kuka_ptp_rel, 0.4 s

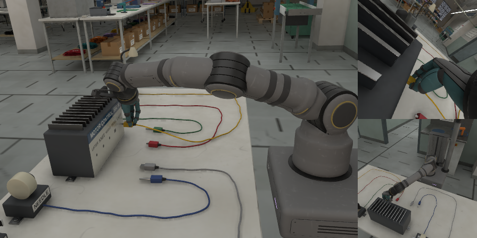R joints 157 -65 120 61 15 64 84, 598 -168 62, 9 -4 -99, -13 -99 3, 9, tips 12 27 105, 18 51 106, 3 47 104. Torso joints 526. Base. Camera 296 739 477, 15 -90 -40, -99 -14 -4

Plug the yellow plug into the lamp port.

PTP_REL {A1 1.30, A2 -0.95, A3 0.20, A4 -2.77, A5 0.30, A6 1.27, A7 0.18}
GRIP(0.0)
